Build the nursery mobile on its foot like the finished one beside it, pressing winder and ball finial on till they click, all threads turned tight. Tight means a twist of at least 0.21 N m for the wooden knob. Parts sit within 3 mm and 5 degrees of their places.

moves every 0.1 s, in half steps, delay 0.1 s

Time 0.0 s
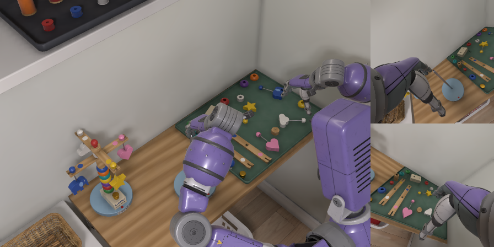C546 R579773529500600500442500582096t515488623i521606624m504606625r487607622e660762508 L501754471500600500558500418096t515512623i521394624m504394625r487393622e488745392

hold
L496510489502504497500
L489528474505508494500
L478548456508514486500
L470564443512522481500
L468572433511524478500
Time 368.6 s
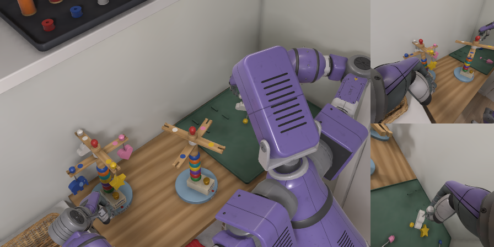C546 R532783553509597522408500539007t515530624i516561625m506544567r490542560e625743530 L432770421547587518536500407000t521456581i518453624m506456574r490460566e465746336

R440482488504460500500e457482522
R440482488504460500500e456476520
R440480486504462500500
R440482486504462500500
R440484486506462501500
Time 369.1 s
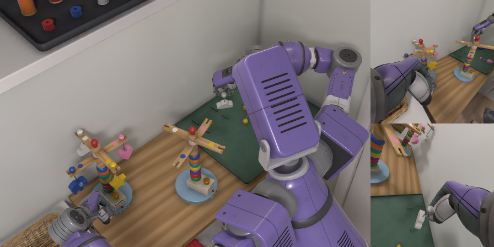C546 R518779550502596527400500507007t515530624i516561625m506544567r490542560e613739535 L432770421547587518536500407000t521456581i518453624m506456574r490460566e465746336

R439482484505460502500
R440482482504460502500
R439482479504462502500
R436482476505462502500
R435482469505460504500
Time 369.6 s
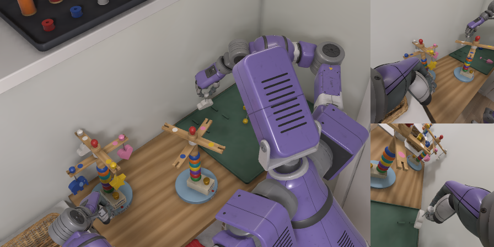C546 R500774546491595530405500469007t515530624i516561625m506544567r490542560e600736539 L432770421547587518536500407000t521456581i518453624m506456574r490460566e465746336

R437482465505462504500
R432480456505460504500e429486501
R429480448505460502500
R427482439505462504500
R426484430503464503500
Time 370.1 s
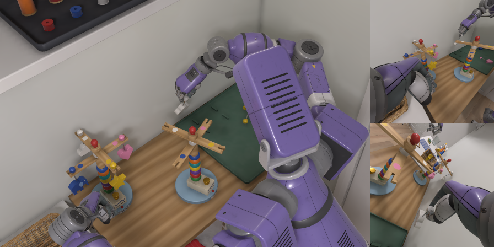C546 R481769536477593528422500437007t515530624i516561625m506544567r490542560e582733540 L432770421547587518536500407000t521456581i518453624m506456574r490460566e465746336

R430484421503466503500e419492486
R436484419503472503500e425490482
R444486424503476503500e436490480
R456488432501480503500e447490481
R481496445501486503500
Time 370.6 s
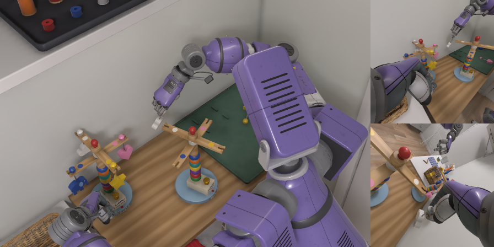C546 R463764516468592523443500418007t515530624i516561625m506544567r490542560e562731536 L432770421547587518535500407000t521456581i518453624m506456574r490460566e465746336

R505502459501492503500
R516502474499496502500
R515502487
R509502495
R503502499
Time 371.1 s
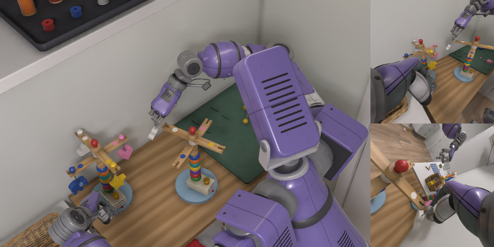C546 R463764506465591521449500414007t515530624i516561625m506544567r490542560e560730535 L432770421547587518535500407000t521456581i518453624m506456574r490460566e465746336

hold
hold
hold
R500500500493504490500
R497500501487506481500
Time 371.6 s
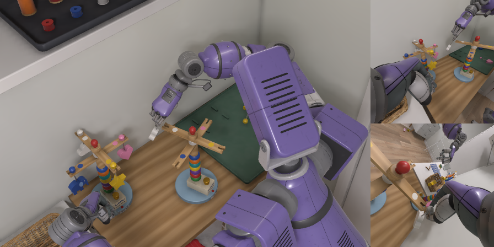C546 R463765506465591520449500414007t515530624i516561625m506544567r490542560e560731536 L432770421547587518536500407000t521456581i518453624m506456574r490460566e465746336

R496500500484508477500
R496500500482510477500
R496498500482510477500
R495500502482510477500
R495500502483510479500
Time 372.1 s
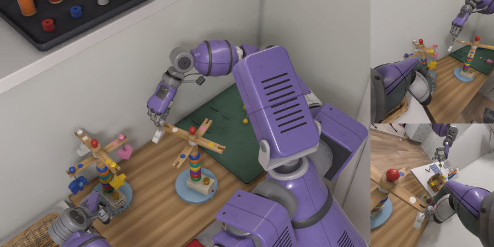C546 R463765505484598509442498418007t515530624i516561625m506544567r490542560e553731533 L432770421547587518536500407000t521456581i518453624m506456574r490460566e465746336

R497502503484508482500
R499500502490504489500e488496492
R499500502494502493500
hold
hold
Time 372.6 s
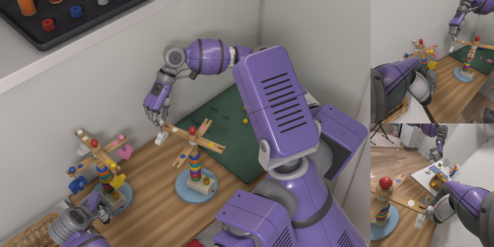C546 R463765506498600497437496422007t515530624i516561625m506544567r490542560e548730530 L432770421547587518536500407000t521456581i518453624m506456574r490460566e465746336

hold
R500500500500502500500
hold
hold
R503500497496498494500
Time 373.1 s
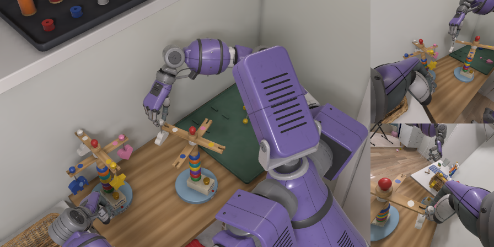C546 R463765506498600497437497423007t515530624i516561625m506544567r490542560e548730530 L432770421547587518536500407000t521456581i518453624m506456574r490460566e465746336

R506500496492498490500
R507500494493500492500
R509500495497500497500
R511498494499500497500
R509498495
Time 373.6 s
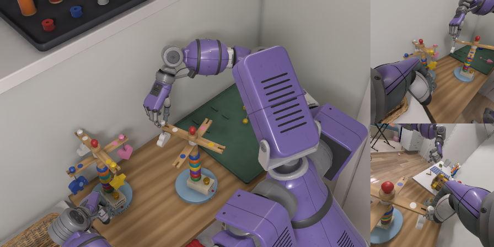C546 R464765504503600493437497422007t515530624i516561625m506544567r490542560e547731530 L432770421547587518536500407000t521456581i518453624m506456574r490460566e465746336

hold
hold
R500500500
hold
hold
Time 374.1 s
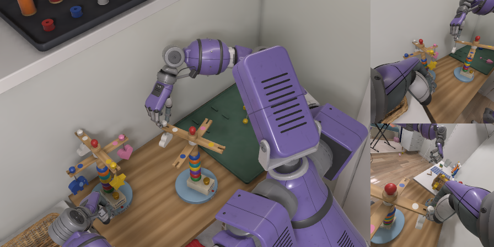C546 R465765504504600492437497422007t515530624i516561625m506544567r490542560e548731530 L432770421547587518536500407000t521456581i518453624m506456574r490460566e465746336

R509502495498500499500
R517502490496500498500
R517504490
R509506495
R502506496
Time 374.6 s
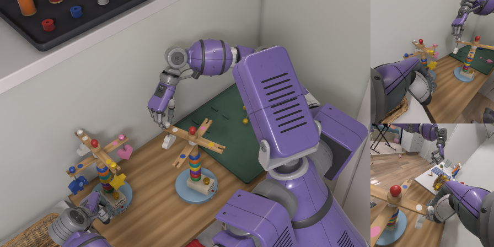C546 R468765502505599491437496423007t515530624i516561625m506544567r490542560e550732532 L432770421547587518536500407000t521456581i518453624m506456574r490460566e465746336

hold
hold
hold
Rt501503499i500498499
Rt500499500i500499500
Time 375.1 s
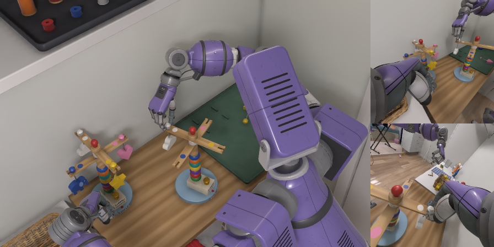C546 R468766502505599491437496423007t515530624i516561625m506544567r490542560e551732532 L432770421547587518536500407000t521456581i518453624m506456574r490460566e465746336

Ri500501500
Rt500498500i500502500
Rt500498500i500503500
Rt500497500i500503500
Rt500493500i499507500m500500502r500499502
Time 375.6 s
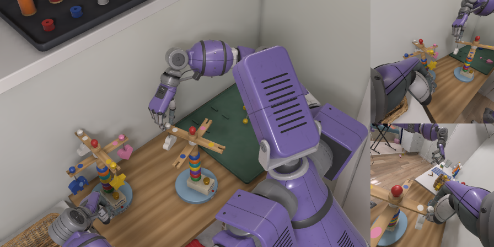C546 R468766502505599491437496422010t515528624i516563625m506544567r490542560e550732532 L432770421547587518536500407000t521456581i518453624m506456574r490460566e465746336

Rt500494500m500501503r500499504
Rt500498500m500501504r500499505
Ri500502500m500500502
R501486503t500501500m500500502r500500502
R501462507m500500502r500500501
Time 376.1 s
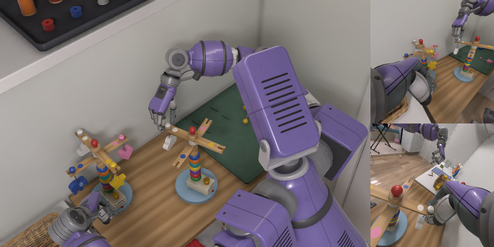C546 R468766502505599491437496422020t515522624i515570625m506544571r490540564e550732532 L432770421547587518536500407000t521456581i518453624m506456574r490460566e465746336

R514444522504508502500r500500501e519468502
R540446547508520506500m500500502e564466520
R565458564511530509500e597474533
R577476572512534512500m500499501e612488533
R575492568513534510500e611500526
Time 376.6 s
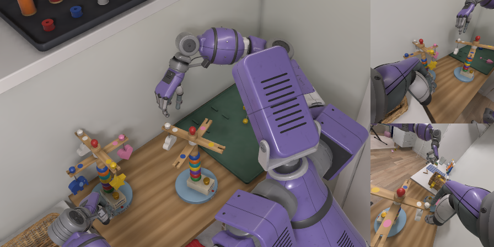C546 R473756508501600495430497429019t515523624i515571625m507544573r490540566e562726535 L432770421547587518536500407000t521456581i518453624m506456574r490460566e465746336

R573506568514534508500e606504517
R570520564515534507500e605510510
R571534562516534507500
R570548558516534507500
R569560557515534505500
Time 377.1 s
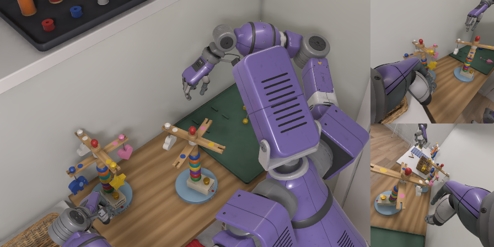C546 R495758528493599510410498456019t515523624i515571625m507543574r490540566e590728539 L432770421547587518536500407000t521456581i518453624m506456574r490460566e465746336

R566568554516532503500
R565576551516532503500
R562578548516532503500
R560578547515530500500
R561580549516532498500
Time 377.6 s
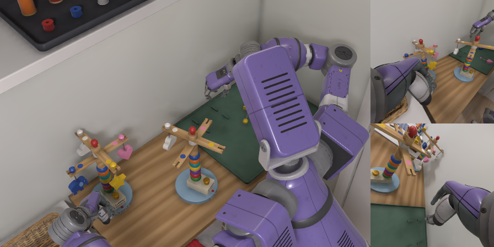C546 R512775543494596526401498485019t515523624i515571625m507543574r490540566e612738536 L432770421547587518536500407000t521456581i518453624m506456574r490460566e465746336

R561578549516532498500
R559576549516530498500
R559578549516530498500
R556574547516530498500
R551566543515526496500
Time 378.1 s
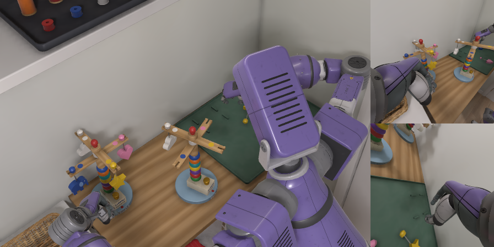C546 R529796556505592540401499513019t515523624i515571625m507543574r490540566e625745530 L432770421547587518536500407000t521456581i518453624m506456574r490460566e465746336

R543554537512522497500
R535546529510518498500
R524532520506512496500
R514520513503508497500
R507510508
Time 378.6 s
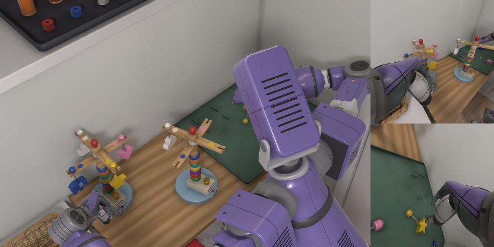C546 R540809565515587546405500531019t515523624i515571625m507543574r490540566e628747528 L432770421547587518536500407000t521456581i518453624m506456574r490460566e465746336

R503504503
hold
hold
hold
hold
R500524500501502498500
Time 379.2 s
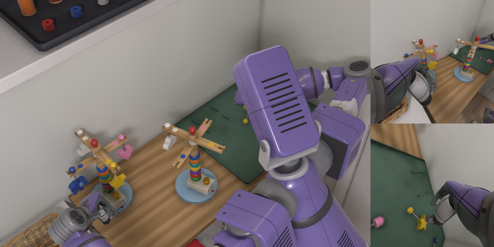C546 R541811566516587547405500533019t515523624i515571625m507543574r490540566e628747528 L432770421547587518536500407000t521456581i518453624m506456574r490460566e465746336

R500550500
R500568500502500501500
R500572500502500501500
R499564497e471508516
R499552497
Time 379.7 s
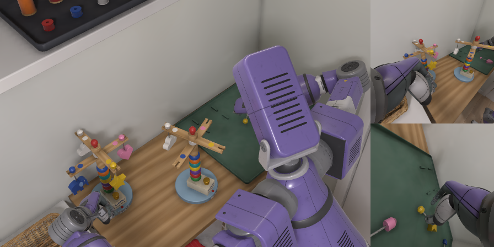C546 R541823566517586548406500534019t515523624i515571625m507543574r490540566e624749531 L432770421547587518536500407000t521456581i518453624m506456574r490460566e465746336

R499532502
R502520501
R500510500
hold
hold
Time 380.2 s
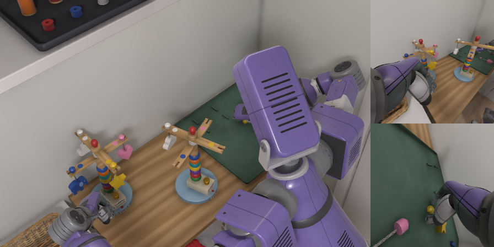C546 R541832566517586548406500533019t515523624i515571625m507543574r490540566e620751533 L432770421547587518536500407000t521456581i518453624m506456574r490460566e465746336

hold
Rt500505500i500495500
hold
Ri500495500
Rt500504500i500495500
Rt500504500i500495500
Rt500504500i500495500
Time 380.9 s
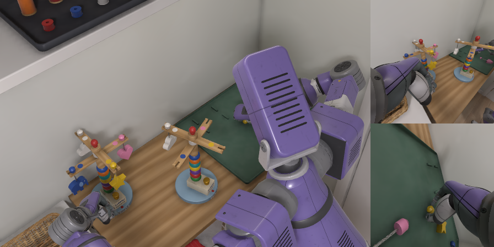C546 R541832566517586548406500534012t515528624i515566626m507543574r490540566e620751533 L432770421547587518536500407000t521456581i518453624m506456574r490460566e465746336

Rt500504500i501494500
Rt500502499i500496499
Rt501505499i501494498m500500497r500500497
Rt501505498
R501492503495500502500t500508498i501493498m500500497r500500497
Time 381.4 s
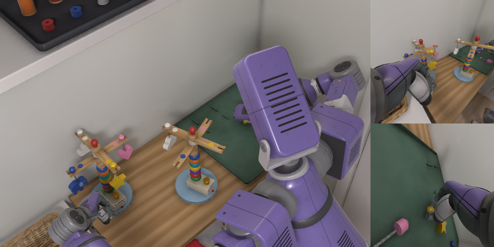C546 R541832566517586548406500534007t515530624i515561626m507543573r490540565e620751533 L432770421547587518536500407000t521456581i518453624m506456574r490460566e465746336

R504474506482502505500m500500497r500500497
R504460511474502508500m500500497
R503454512469500510500
R505454513468498512500t501507499m500500497r500501498
R506454516471500511500
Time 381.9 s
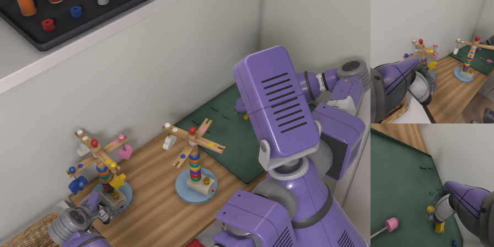C546 R541825567513594533406501534007t515530624i515561626m507544569r490540561e625749530 L432770421547587518536500407000t521456581i518453624m506456574r490460566e465746336

R505456518471500511500
R505458518469500510500
R506460520471500511500
R506458520472500509500
R508458521477500507500
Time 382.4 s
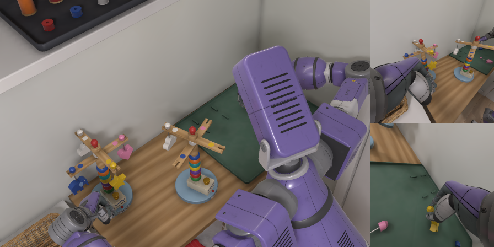C546 R543814571503600507406500534007t515530625i515561626m507544566r490541559e628747528 L432770421547587518536500407000t521456581i518453624m506456574r490460566e465746336

R507454523481500507500
R507448519487498505500
R507442508492494503500
R503442479493484501500
R498448442493472501500
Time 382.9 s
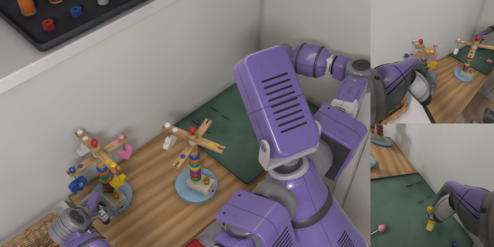C546 R544801575497600492405500532007t515530625i515561626m507544566r490541559e628746528 L432770421547587518536500407000t521456581i518453624m506456574r490460566e465746336

R493454413491464500500
R491454404491462500500
R490454401491462500500
R490456401489462500500
R489456403489460500500
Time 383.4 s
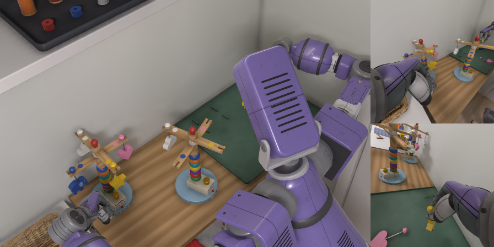C546 R543789557499599486400500506007t515530625i515561626m507544566r490541559e631745526 L432770421547587518536500407000t521456581i518453624m506456574r490460566e465746336

R487456402490460498500
R487456402488462497500
R490456401489462495500
R487458402491462496500
R485460401491462496500e462478520 Le498500499
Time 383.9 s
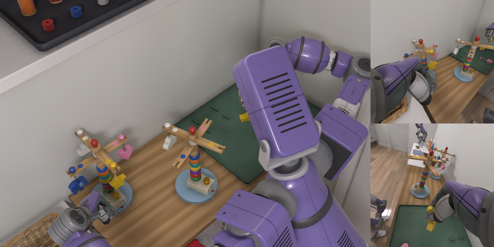C546 R540776528508597478405500468007t515530625i515561626m507544566r490541559e627743529 L432770421547587518535500407000t521456581i518453624m506456574r490460566e465746336

R480462399489462495500e452472524
R474464396489462495500e439468528
R469472394490462493500e426464528 Le498498499
R464476394492462494500e412462526
R459480396492464494500e400462523
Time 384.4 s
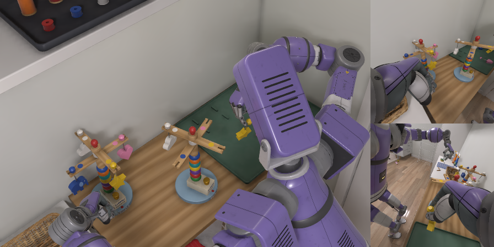C546 R534767501521595475422501437007t515530625i515561626m507544566r490541559e613736535 L432770421547587518535500407000t521456581i518453624m506456574r490460566e465745336

R455486399494466495500e390464516
R453492404494470495500e385466508
R456498421495474496500e399474501
R457502444495482496500e410484495
R456504471496488498500e429490492
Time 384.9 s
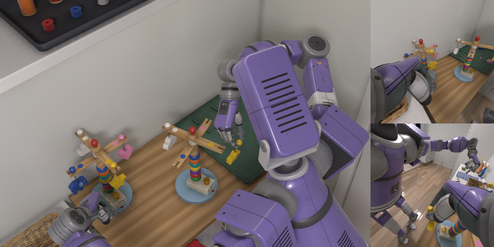C546 R523763476533592479444501417007t515530625i515561626m507544566r490541559e585727539 L432770421547587517535500407000t521456581i518453624m506456574r490460566e465746337

R461506494498494499500e456498496
R475506506
R486504507
hold
hold
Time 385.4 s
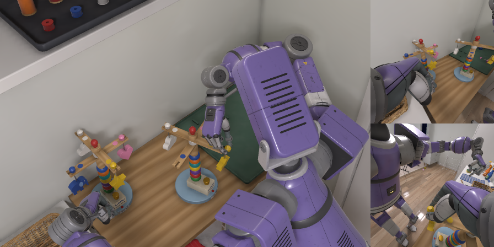C546 R516764473536591480450501414007t515530625i515561626m507544566r490541559e574726538 L432770421547587517535500407000t521456581i518453624m506456574r490460566e465746337

R499500502
hold
hold
hold
R497502501493496490500
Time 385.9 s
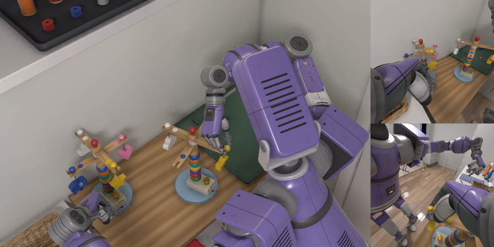C546 R515764474535591480449500414007t515530625i515561626m507544566r490541559e574726538 L432770421547587518536500407000t521456581i518453624m506456574r490460566e465746337

R497504503488492482500
R494506504486490476500
R494504504488492477500
R497504501492494483500
R500502500495496491500
